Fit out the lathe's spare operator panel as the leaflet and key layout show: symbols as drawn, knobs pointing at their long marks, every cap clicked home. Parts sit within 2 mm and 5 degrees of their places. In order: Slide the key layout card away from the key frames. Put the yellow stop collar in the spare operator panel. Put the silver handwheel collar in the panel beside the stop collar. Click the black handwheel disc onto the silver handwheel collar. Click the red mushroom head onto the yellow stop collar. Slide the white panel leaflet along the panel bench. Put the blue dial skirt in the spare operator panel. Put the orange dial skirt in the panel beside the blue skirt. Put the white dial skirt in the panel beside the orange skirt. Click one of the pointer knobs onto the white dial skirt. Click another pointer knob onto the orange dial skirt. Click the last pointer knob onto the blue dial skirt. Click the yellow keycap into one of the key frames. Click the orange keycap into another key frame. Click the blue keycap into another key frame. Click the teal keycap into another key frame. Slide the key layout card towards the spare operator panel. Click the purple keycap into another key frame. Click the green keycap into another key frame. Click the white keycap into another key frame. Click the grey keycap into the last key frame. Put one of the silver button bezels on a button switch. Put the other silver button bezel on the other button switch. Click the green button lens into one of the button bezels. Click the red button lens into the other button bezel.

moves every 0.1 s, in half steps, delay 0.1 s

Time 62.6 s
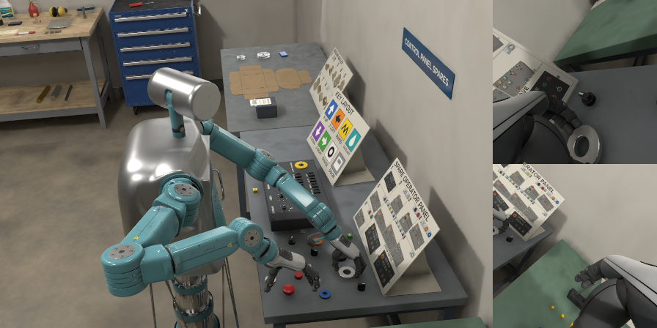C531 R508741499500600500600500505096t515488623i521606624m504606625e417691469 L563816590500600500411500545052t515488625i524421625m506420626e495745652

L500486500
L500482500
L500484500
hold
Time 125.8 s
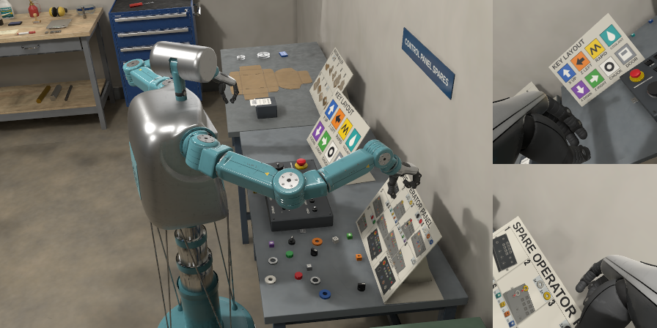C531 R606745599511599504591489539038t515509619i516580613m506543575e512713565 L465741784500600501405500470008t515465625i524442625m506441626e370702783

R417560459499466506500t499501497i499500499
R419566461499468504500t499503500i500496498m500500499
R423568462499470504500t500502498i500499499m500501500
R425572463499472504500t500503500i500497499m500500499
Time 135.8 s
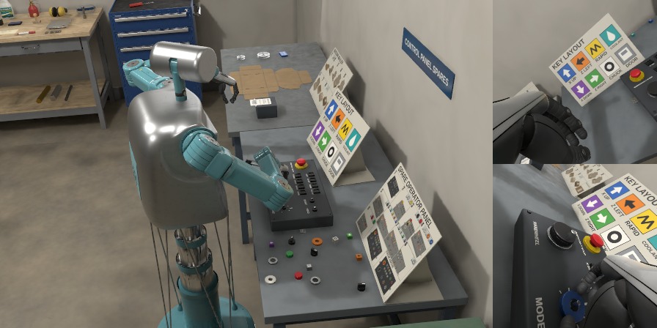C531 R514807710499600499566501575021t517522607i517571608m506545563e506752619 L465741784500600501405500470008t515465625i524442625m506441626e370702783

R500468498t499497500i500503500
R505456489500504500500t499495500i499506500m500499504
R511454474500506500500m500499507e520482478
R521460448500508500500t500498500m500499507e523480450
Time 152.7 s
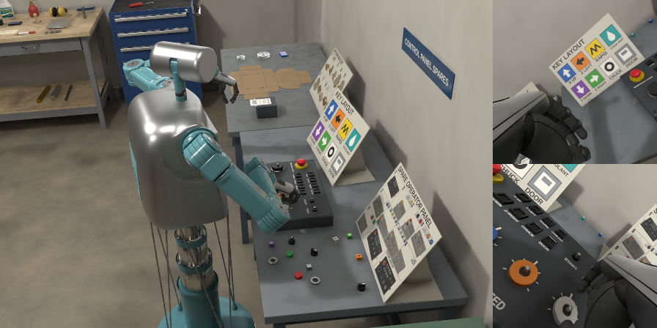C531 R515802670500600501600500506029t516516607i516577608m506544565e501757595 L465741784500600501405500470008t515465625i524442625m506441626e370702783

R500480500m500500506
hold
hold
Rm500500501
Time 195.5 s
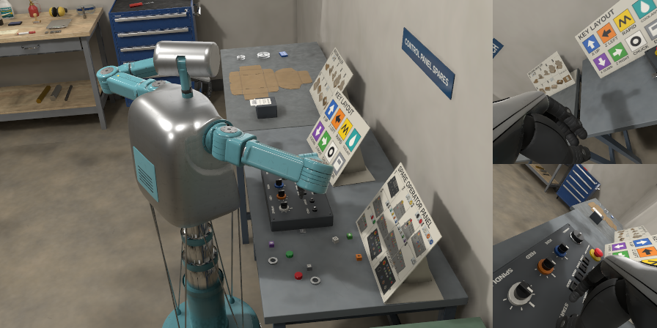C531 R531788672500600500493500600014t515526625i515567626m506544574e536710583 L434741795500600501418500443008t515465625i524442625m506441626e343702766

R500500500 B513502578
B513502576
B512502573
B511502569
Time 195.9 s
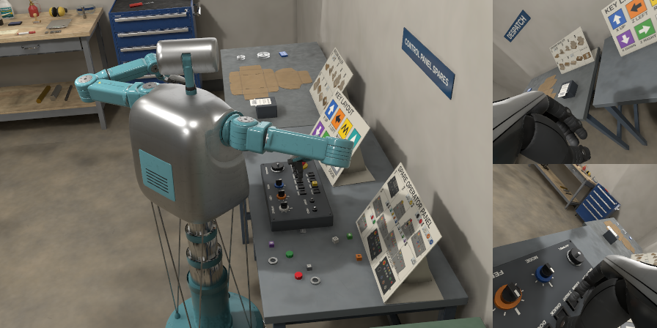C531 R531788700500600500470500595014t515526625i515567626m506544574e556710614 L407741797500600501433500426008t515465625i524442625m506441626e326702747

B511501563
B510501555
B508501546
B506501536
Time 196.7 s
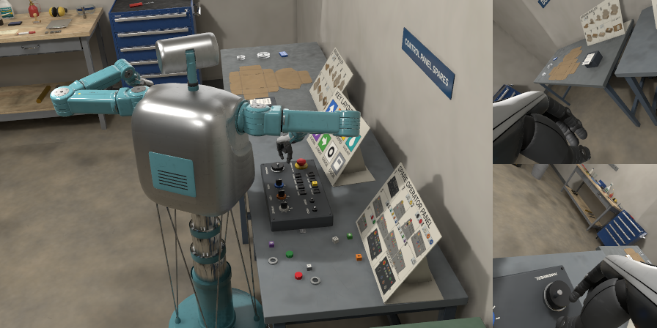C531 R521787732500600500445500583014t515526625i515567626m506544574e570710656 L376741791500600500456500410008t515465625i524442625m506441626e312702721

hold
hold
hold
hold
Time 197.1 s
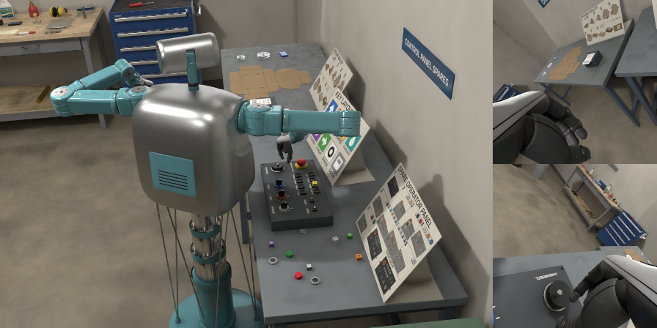C531 R522787732500600500445500583014t515526625i515567626m506544574e570710656 L376741791499600500456500410008t515465625i524442625m506441626e312702721

R508486485500504500500
R514474467500510502500
R524470444500512502500
R532474428500512500500
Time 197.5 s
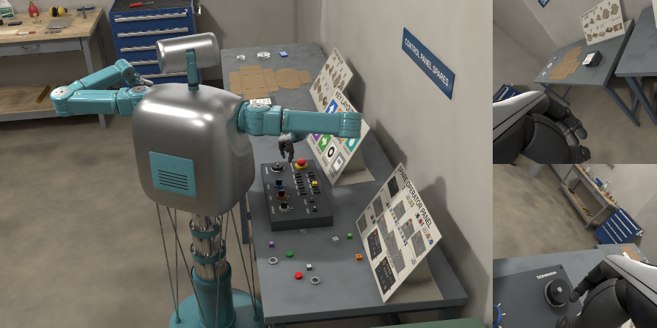C531 R524784727500600500448499586014t515526625i515567626m506544574e570709651 L376741791500600500456500410008t515465625i524442625m506441626e312702721

R538478413500512500500
R542484405498512500500
R543492401498510500500
R543498400500510500500
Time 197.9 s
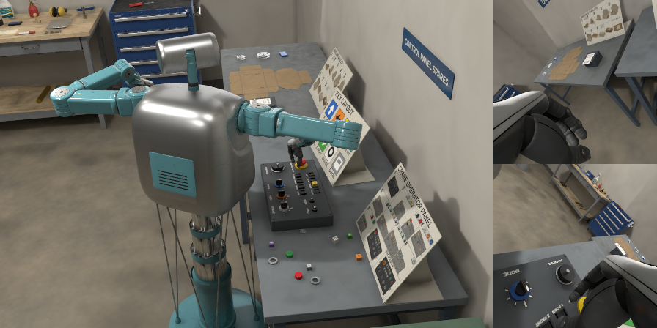C531 R532780709500600500456500590014t515526625i515567626m506544574e564705628 L376741790500600500456500410008t515465625i524442625m506441626e312702721

R545502400500510500500e427482395
R545506400498510500500
R545510402498510500500
R545514402498508500500
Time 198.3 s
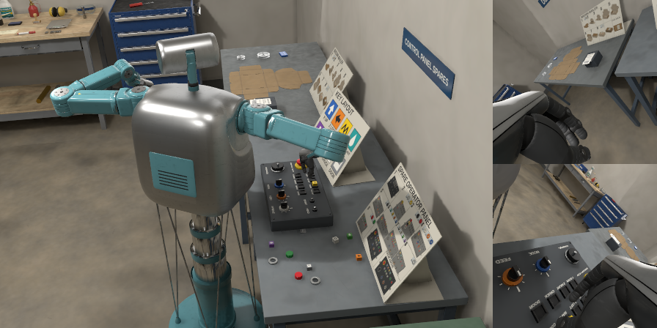C531 R541780688500600501463499593014t515526625i515567626m506544574e550701605 L376741790500600500456500410008t515465625i524442625m506441626e312702721

R545518402500508500500e426498442
R545520402500508500500e426510449
R545522402498510500500e432516458
R545524402498510500500e442518469
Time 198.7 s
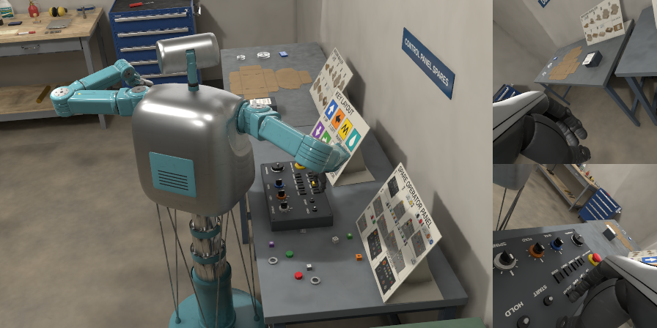C531 R551784668500600501469499595014t515526625i515567626m506544574e534700593 L376741790500600500456500410008t515465625i524442625m506441626e312702721

R543528403498508500500e454518478
R543532403498508500500
R544534406498508500500
R544534406500510500500
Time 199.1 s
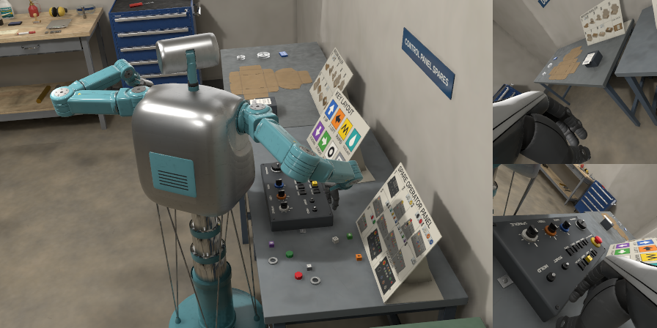C531 R560790647500600500476500597014t515526625i515567626m506544574e523704587 L376741790500600500456500410008t515465625i524442625m506441626e312702721

R542536405500510500500
R542538405498510500500
R541540409498510500500
R540540413498510500500
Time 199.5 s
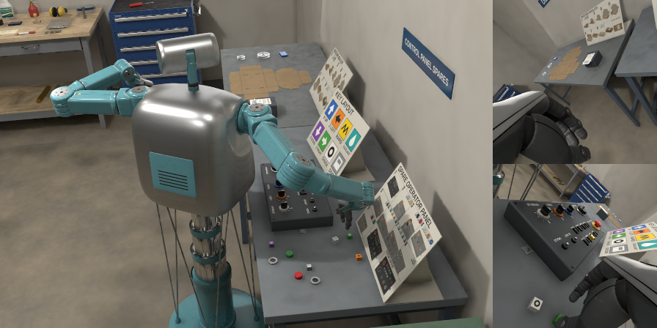C531 R569798628500600501482499598014t515526625i515567626m506544574e520711586 L376741790500600500456500410008t515465625i524442625m506441626e312702721

R536538422498510500500
R531536433498508500500
R524532446498508500500
R518526461498508500500
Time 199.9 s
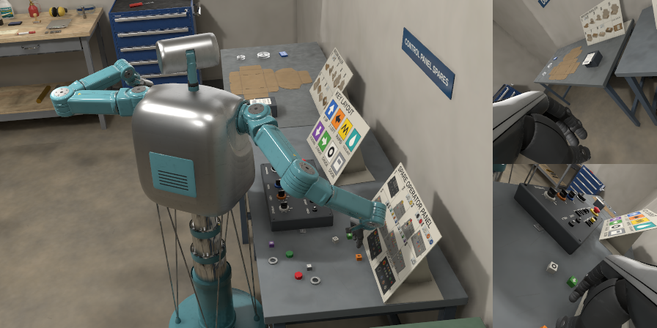C531 R576806612500600501489499599014t515526625i515567626m506544574e523719589 L376741790500600500456500410008t515465625i524442625m506441626e312702721

R509516480498506500500
R504506493
hold
hold
hold
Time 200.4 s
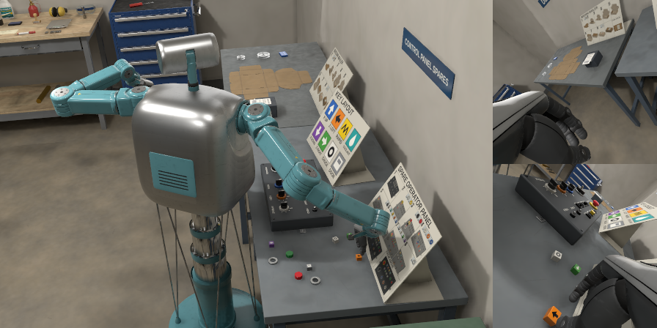C531 R577808609500600500492500600014t515526625i515567626m506544574e525723591 L376741791499600500456500410008t515465625i524442625m506441626e312702721

R494512499498502500500
R491524496498504500500
R493528496500504500500
R498528500
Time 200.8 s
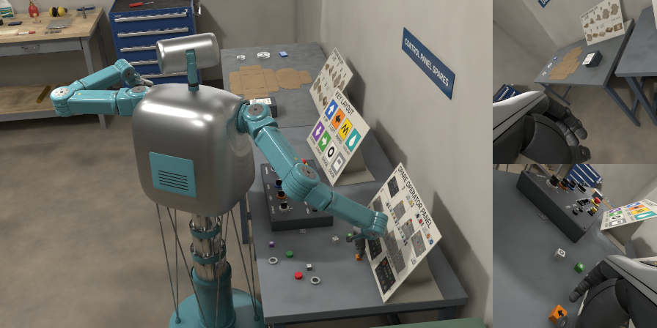C531 R576811608500600500494500600014t515526625i515567626m506544574e524724591 L376741791499600500456500410008t515465625i524442625m506441626e312702721

R500522500
R500516500
R500508500
hold
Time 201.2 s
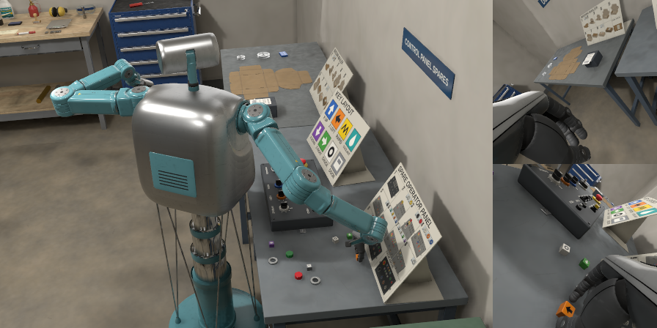C531 R576816608500600500494500600014t515526625i515567626m506544574e524728592 L376741791499600500456500410008t515465625i524442625m506441626e312702721

hold
Rt500504500i500496500
Rt500506500i501493500
hold
Rt500505500i501493500
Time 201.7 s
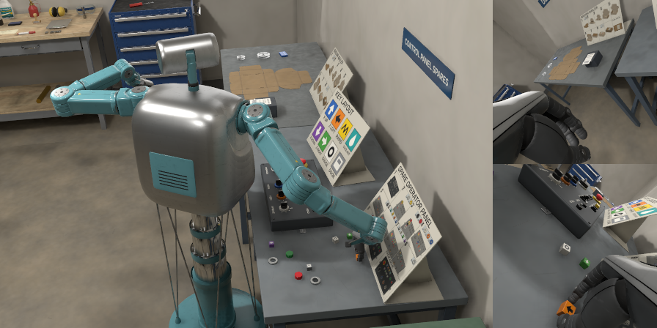C531 R576816608500600500494500600008t515530625i516563626m506544574e524728593 L376741791499600500456500410008t515465625i524442625m506441626e312702721

Rt500501499i500497499
Rt500505498i500494498m500500499
R500498500t501509497i501491497m500500497
R500486502i501492498
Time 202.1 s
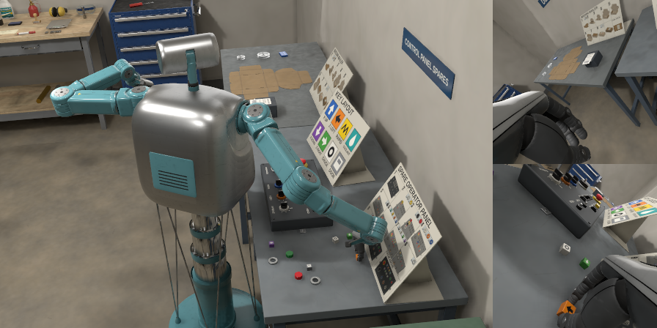C531 R576816608500600500494500600006t515531624i515560626m506544574e524728593 L376741791499600500456500410008t515465625i524442625m506441626e312702721

R500472508m500500497
R499464529500496500500m500500497e497464487
R497462553500490500500m500500497
R497458580500486500500
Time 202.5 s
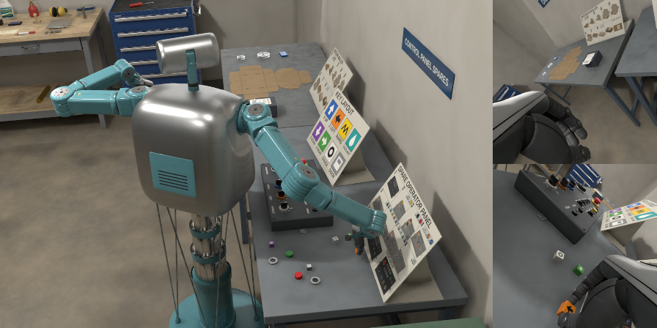C531 R576810612500600499492501600006t515532624i515560626m506544570e524723591 L376741790499600500456500410008t515465625i524442625m506441626e312702721

R497458596500486500500i501492497m500500497
R493456603502490500500
R491458603502492500500
R489458604t500508498m500500497
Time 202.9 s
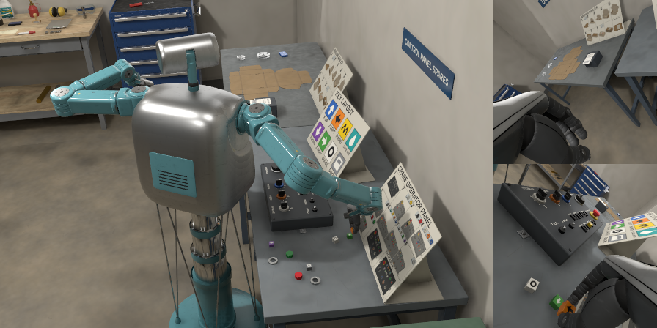C531 R575801632500600499484501599006t515532624i516560625m506545567e526716590 L376741791499600500456500410008t515465625i524442625m506441626e312702721

R489458604
R486460606502502500500
R484462605500506500500m500500498
R482462605500512500500
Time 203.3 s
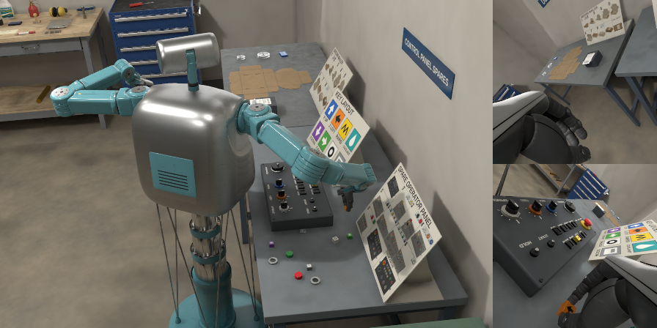C531 R572793654500600499484501599006t515531624i516560625m506545564e531709591 L376741790499600500456500410008t515465625i524442625m506441626e312702721

R481464602502516500500
R479468594502520500500
R479474583500524500500
R481482569500524500500
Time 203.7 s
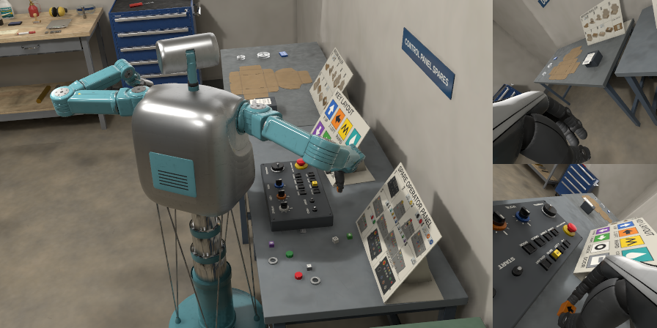C531 R568786674500600499496501600006t515531624i516560625m506545563e540702597 L376741791499600500456500410008t515465625i524442625m506441626e312702721

R484486558502522500500
R485490546502520500500
R486492538502520500500
R487494534502520500500
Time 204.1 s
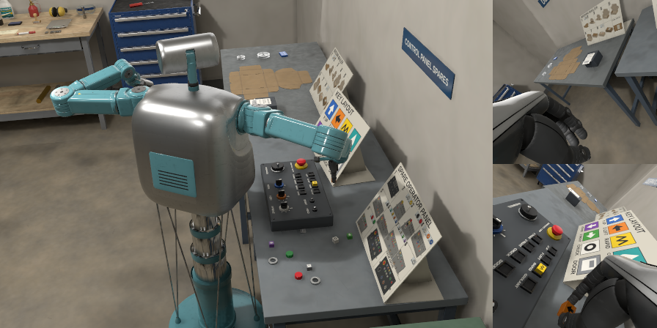C531 R565783685500600499511501599006t515531624i516560625m506545563e547697603 L376741791499600500456500410008t515465625i524442625m506441626e312702721

R488496532500520500500
R488498530500520500500
R489498528500520500500
R491498529500520500500
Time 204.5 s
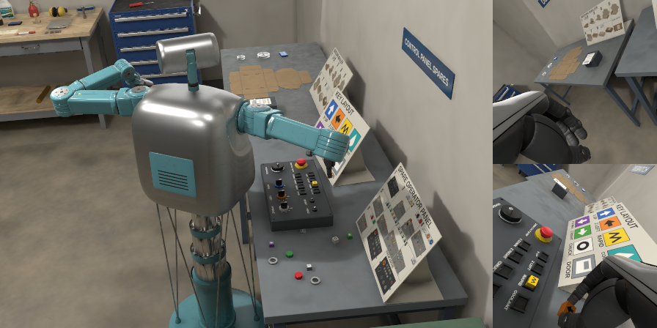C531 R562782692500600499525501597006t515531624i516560625m506545563e549700605 L376741791499600500456500410008t515465625i524442625m506441626e312702721

R491500529500520498500
R489500526500520498500
R488502524500522500500
R488502524500522500500
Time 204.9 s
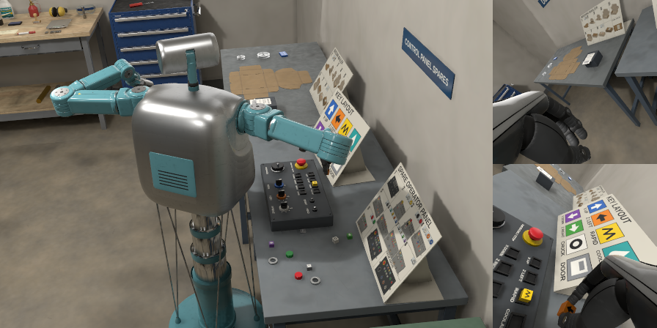C531 R560782698501600499539500592006t515531624i516560625m506545563e552705608 L376741791499600500456500410008t515465625i524442625m506441626e312702721

R490504524500522500500
R490504522500522500500
R488506522500524500500e532494545
R488506522502524500500e533492551
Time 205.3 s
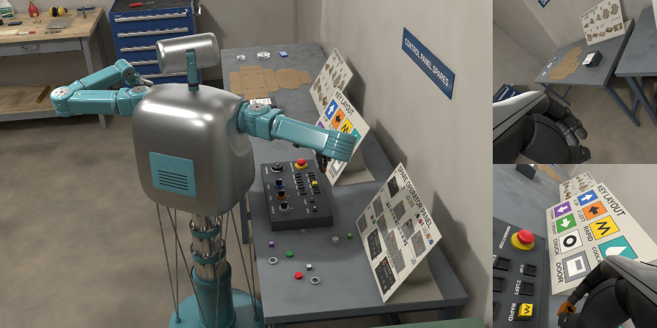C531 R558783703500600499553501585006t515531624i516560625m506545563e557707614 L376741791499600500456500410008t515465625i524442625m506441626e312702721

R488508522502526500500
R488510522500528500500
R488510524500530500500
R485514525500534500500
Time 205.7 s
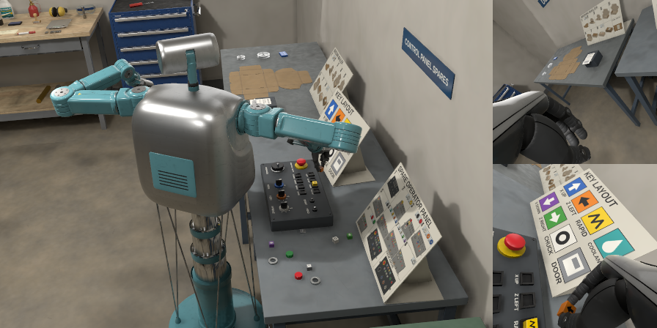C531 R555785707500600500568500573006t515531624i516560625m506545563e563706625 L376741790499600500456500410008t515465625i524442625m506441626e312703721

R485518525500536500500
R486520523498538500500
R486522521498540500500
R485524519500540500500
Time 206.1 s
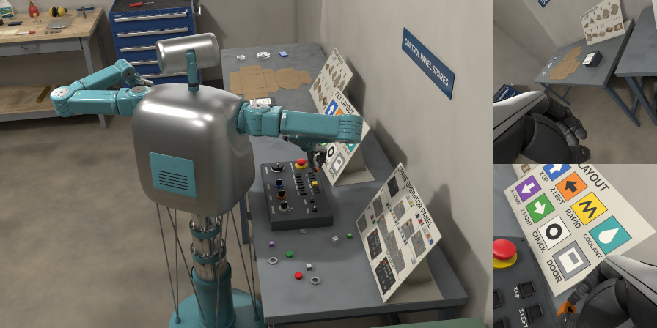C531 R552788712500600499585500553006t515531624i516560625m506545563e569708643 L376741791499600500456500410008t515465625i524442625m506441626e312702721

R487526517500538500500
R490528514500538500500t502508498i501493498
R493528513500538498500
R494532509500540498500
